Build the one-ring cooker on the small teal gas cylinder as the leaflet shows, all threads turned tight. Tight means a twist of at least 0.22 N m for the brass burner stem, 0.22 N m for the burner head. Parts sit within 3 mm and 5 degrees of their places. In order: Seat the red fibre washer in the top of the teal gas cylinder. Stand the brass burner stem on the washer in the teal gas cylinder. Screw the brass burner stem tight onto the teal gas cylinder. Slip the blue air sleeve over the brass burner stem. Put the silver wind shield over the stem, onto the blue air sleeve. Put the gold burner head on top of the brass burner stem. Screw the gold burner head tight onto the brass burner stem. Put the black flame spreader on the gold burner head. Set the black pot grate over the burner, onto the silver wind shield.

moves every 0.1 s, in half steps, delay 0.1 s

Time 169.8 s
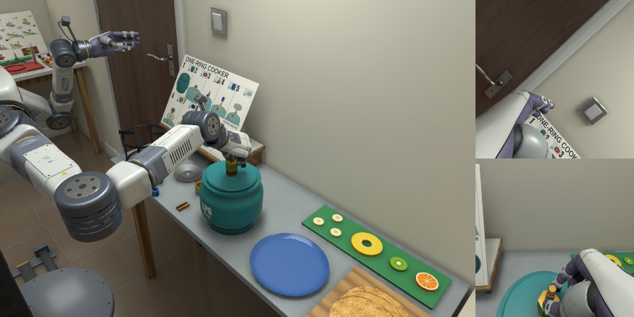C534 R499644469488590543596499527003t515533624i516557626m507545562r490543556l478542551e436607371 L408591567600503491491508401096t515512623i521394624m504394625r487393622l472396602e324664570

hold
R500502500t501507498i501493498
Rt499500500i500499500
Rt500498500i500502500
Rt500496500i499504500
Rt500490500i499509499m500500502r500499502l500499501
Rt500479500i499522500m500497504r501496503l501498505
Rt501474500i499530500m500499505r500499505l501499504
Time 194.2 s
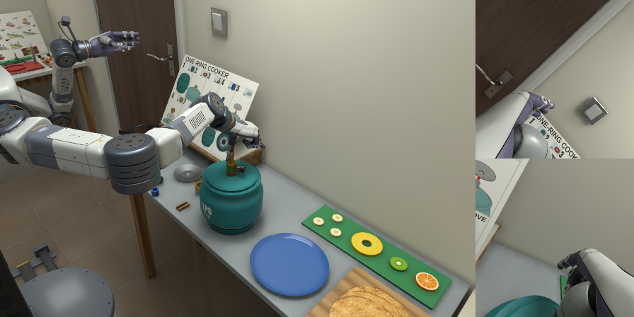C534 R510650486512599506588487546072t516487623i515606624m507544574r490540566l479539560e451599393 L408591567600503491491508401096t515512623i521394624m504394625r487393622l472396602e324664570

R547500481
R540500472
R528502468
R518500471
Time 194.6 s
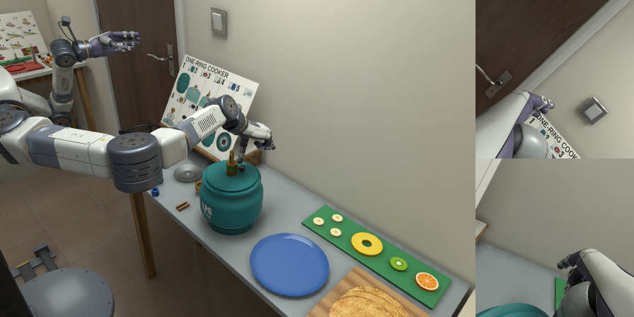C534 R518650482512599506588487546072t516487623i515606624m507544574r490540566l479539560e452599394 L408591567600503491491508401096t515512623i521394624m504394625r487393622l472396602e324664570

R509500481
hold
hold
hold
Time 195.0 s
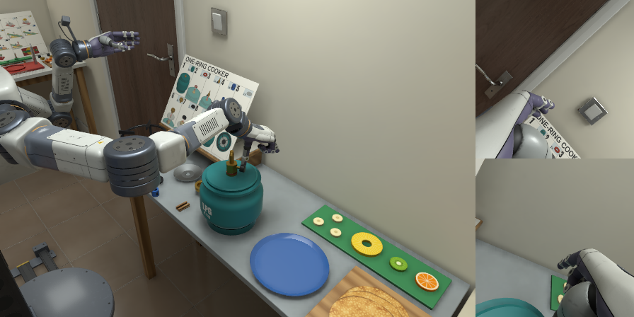C534 R520650479512599506588486546072t516487623i515606624m507544574r490540566l479539560e451600392 L408591567600503491491508401096t515512623i521394624m504394625r487393622l472396602e324664570

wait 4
R498500500
R498500496500498500500
R498500494
R500500494
R500500494t499500500
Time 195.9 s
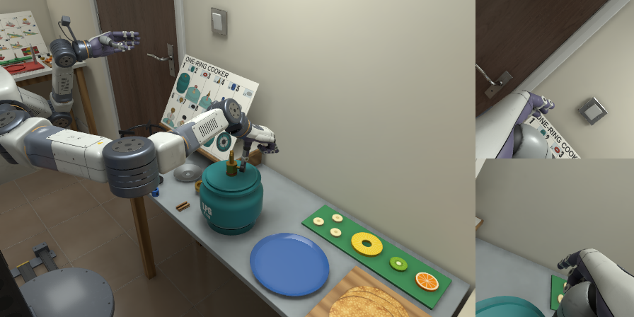C534 R520650478512599506587486547072t516488623i515606624m507544574r490540566l479539560e451600392 L408591567600503491491508401096t515512623i521394624m504394625r487393622l472396602e324664570

R500500492
R500500492t498499500
R501502490t497498499
R501502490t496497499
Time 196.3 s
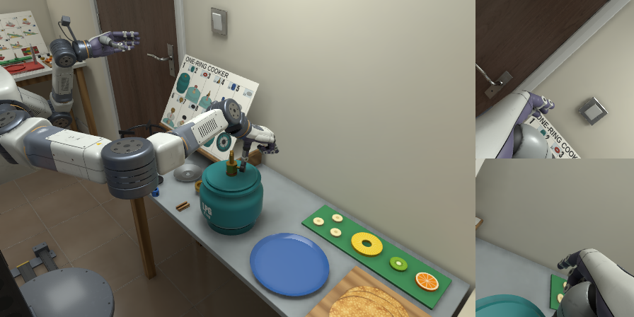C534 R519650478512599506587486547070t518490624i515606624m507544574r490540566l479539560e450600391 L408591567600503491491508401096t515512623i521394624m504394625r487393622l472396602e324664570

R501502490t495497498
R501504488t493496498
R501504488t492495498
R499504486t491495498
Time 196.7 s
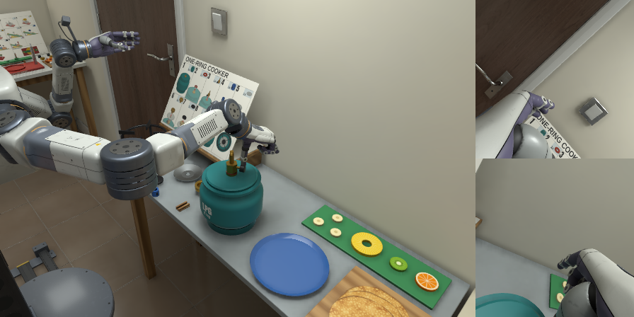C534 R520650477512599507588486546068t520491624i515606624m507544574r490540566l479539560e450600390 L408591567600503491491508401096t515512623i521394624m504394625r487393622l472396602e324664570

R502502500t489495498
R502502500t488493497
Rt487492496
Rt488493496
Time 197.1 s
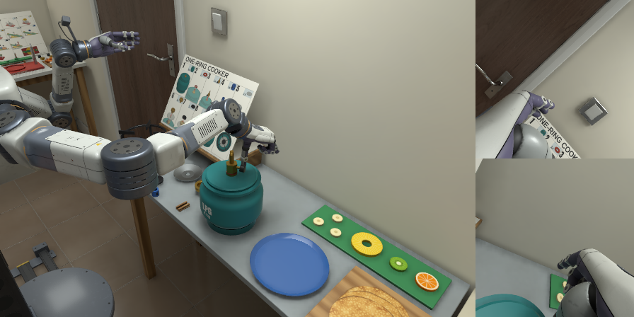C534 R520650477512599506588487546069t518490624i515606624m507544574r490540566l479539560e450600391 L408591567600503491491508401096t515512623i521394624m504394625r487393622l472396602e324664570

Rt488492496
Rt488492496
hold
Rt487492495
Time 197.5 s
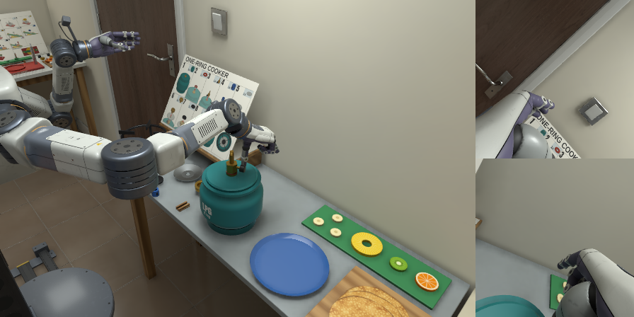C534 R520650478512599507588486546070t517490624i515606624m507544574r490540566l479539560e450600391 L408591567600503491491508401096t515512623i521394624m504394625r487393622l472396602e324664570

hold
hold
Rt487491494
Rt486491494
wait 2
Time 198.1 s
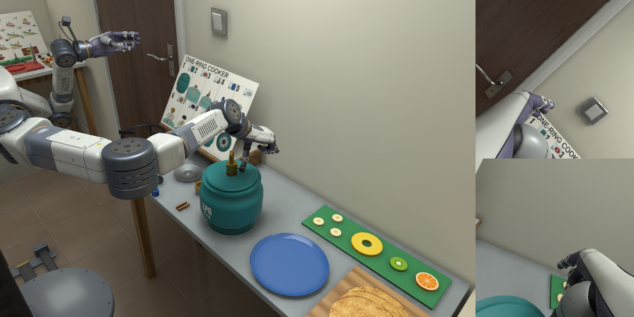C534 R520650478512599507588486546070t516489623i515606624m507544574r490540566l479539560e450600391 L408591568600503491491508401096t515512623i521394624m504394625r487393622l472396602e324664570

Rt487490494
Rt488490494
Rt489489494
hold
Rt489489494
Rt489488494
hold
Rt490488494
hold
